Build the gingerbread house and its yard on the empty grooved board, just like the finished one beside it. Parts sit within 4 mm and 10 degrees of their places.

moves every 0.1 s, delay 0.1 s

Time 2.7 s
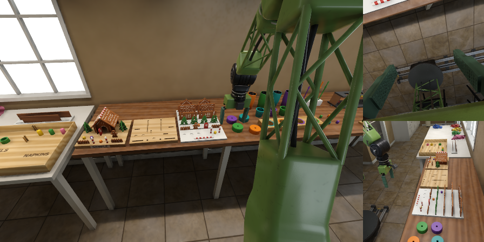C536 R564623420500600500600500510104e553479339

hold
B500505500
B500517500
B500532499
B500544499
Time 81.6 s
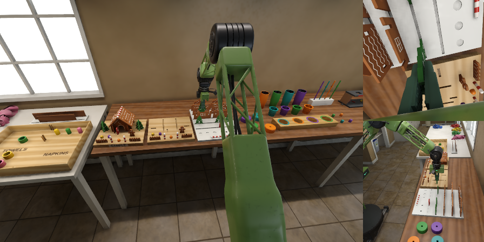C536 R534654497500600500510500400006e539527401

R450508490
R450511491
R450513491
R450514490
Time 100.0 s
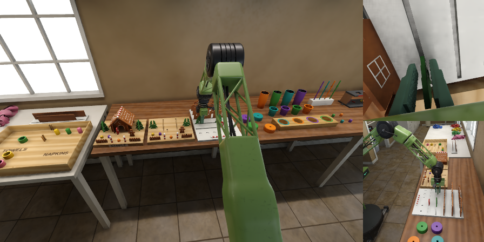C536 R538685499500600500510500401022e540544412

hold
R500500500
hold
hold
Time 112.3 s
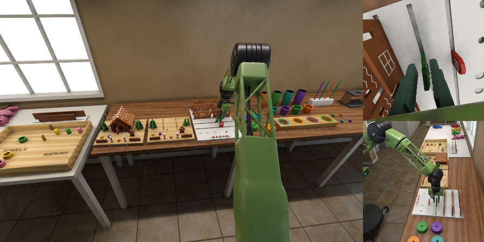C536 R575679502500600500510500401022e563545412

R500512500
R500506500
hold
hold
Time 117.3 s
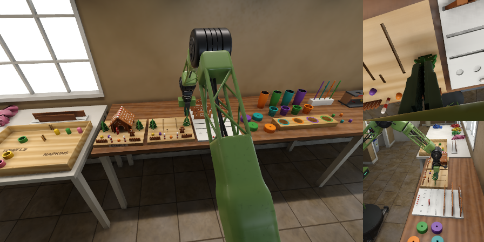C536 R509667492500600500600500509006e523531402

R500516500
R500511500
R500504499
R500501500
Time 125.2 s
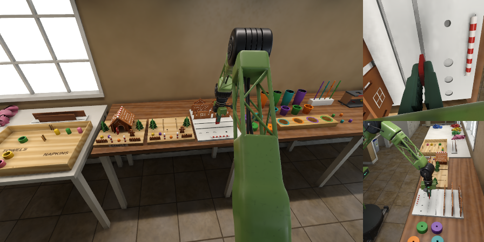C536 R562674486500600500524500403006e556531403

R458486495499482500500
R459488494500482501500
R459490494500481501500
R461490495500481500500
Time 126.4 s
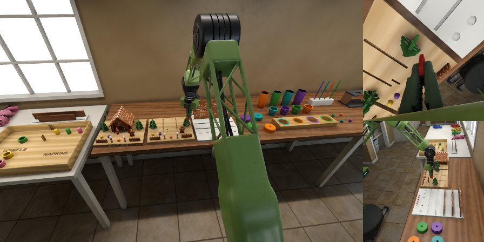C536 R511660479500600500588500453006e525521394

R460493495500481500500
R459496495500482500500
R458501494500482500500
R458510495500481500500
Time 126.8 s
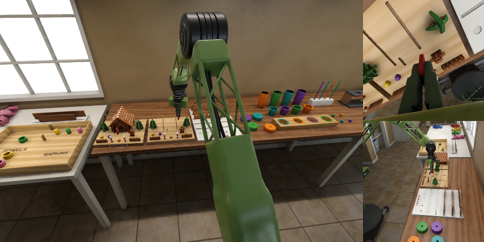C536 R493657477500600500598500479006e515520391

R461518495500482501500
R469527496500484501500
R478532497500487500500
R487532499500492500500
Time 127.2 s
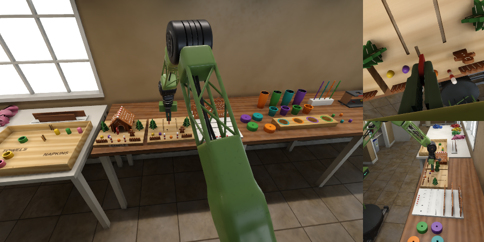C536 R478666475500600500600500505006e505525393

R494527499500497500500
R498520499
R499515500
R500508500
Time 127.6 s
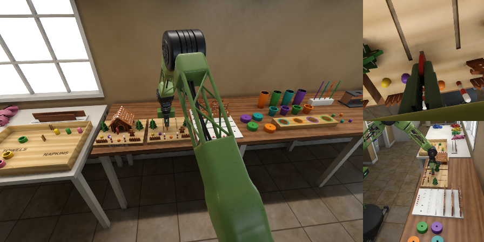C536 R476677475500600500600500510006e501531397

hold
hold
R500500500
R500501500
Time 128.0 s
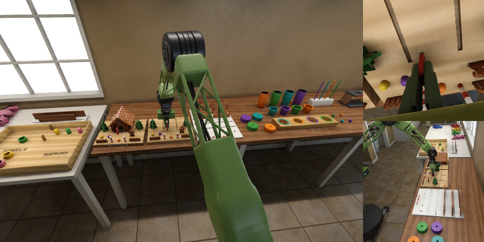C536 R476678475500600500600500510006e501533398

R500502499
R500504499
R500505500
R500506500
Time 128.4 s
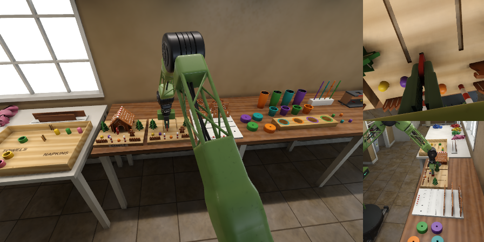C536 R476680475500600500600500510006e501533398

R500505500
R500505500
hold
hold
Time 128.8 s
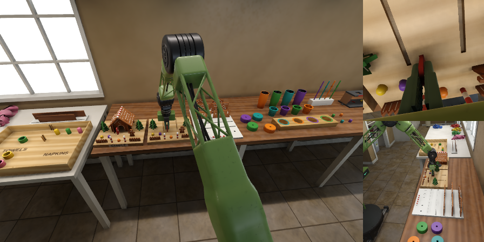C536 R476682475500600500600500510006e500535399

R500500500500500500516
hold
hold
hold
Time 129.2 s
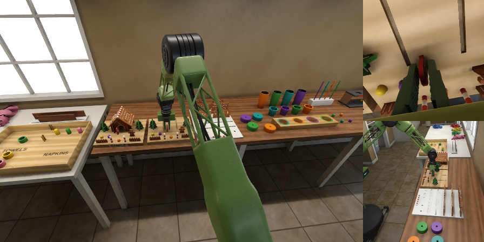C536 R476682475500600500600500510022e500535399

hold
hold
R500492500
R500483500
R501473500
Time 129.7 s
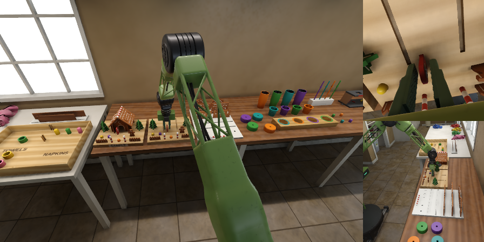C536 R476680475500600500600500510022e500534399

R503469502500501500500
R512470507500507500500
R521475513500513500500
R527484516500517500500
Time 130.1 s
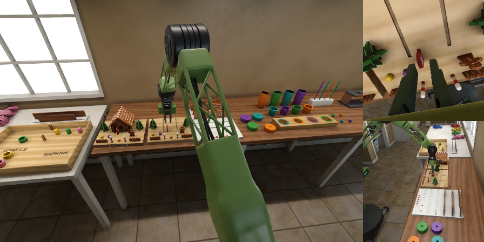C536 R479667477500600501600500503022e503527395

R528489517500518500500
R527492517500519500500
R528495517500519500500
R527497516500518500500
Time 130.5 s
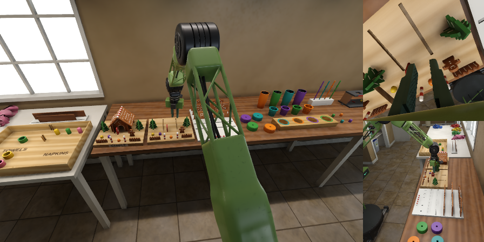C536 R491663484500600500597500475022e511526396

R526498516500518500500
R525498515500519500500
R525499515500519500500
R525499515500519500500
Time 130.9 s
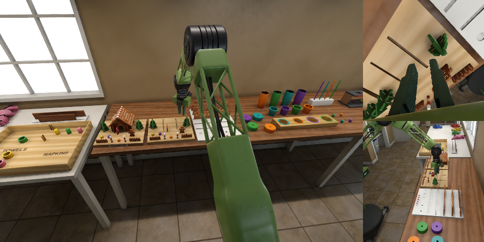C536 R502662491500600500586500450022e518529399

R524499516500518500500
R525499515500518500500
R525499515500519500500
R525500515500519500500
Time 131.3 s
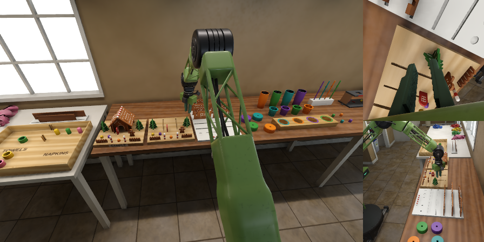C536 R513661497500600500569500428022e525532403

R525501515500518499500
R526500515500518499500
R526501516500518500500
R527503516500518500500
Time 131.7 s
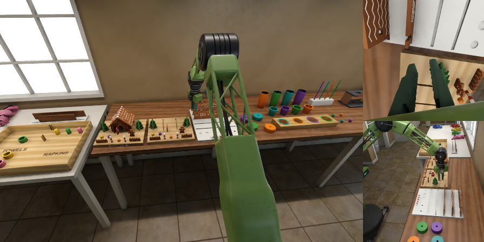C536 R524661504500600500546500411022e531535406

R527505517501518500500
R525506516501517500500
R523508514500515500500
R520512512500512500500
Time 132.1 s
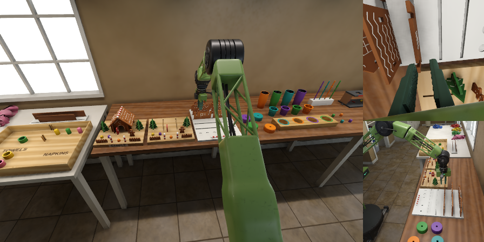C536 R535663511500600500522500402022e538541410

R515513509500510500500
R509512506
R505513503
R502508501
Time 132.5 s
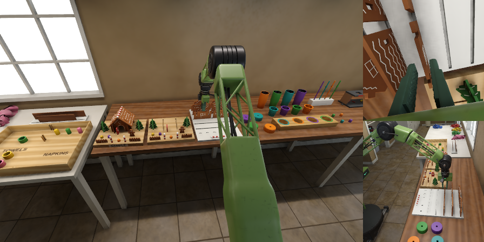C536 R541669514500600500510500401022e542547414

hold
hold
hold
R499507500
R499515499
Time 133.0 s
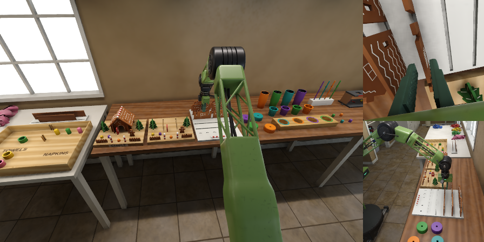C536 R541670514500600500511500401022e543548415

R499522500
R500523500
R500520500
R500513500
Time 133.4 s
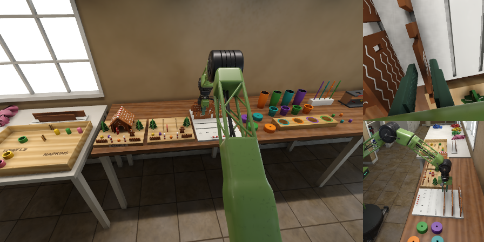C536 R541678514500600500511500401022e542552417

R500505500
hold
hold
R500500500500501500478
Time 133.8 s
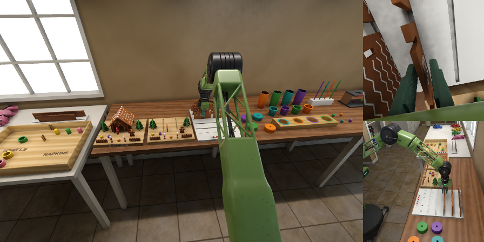C536 R541682514500600500511500401022e542554418

hold
hold
hold
hold
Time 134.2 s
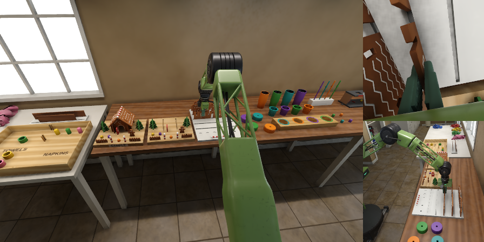C536 R541682514500600500510500400007e542554418

hold
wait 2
R500493500
R499486500500499500500
R491481497500495500500
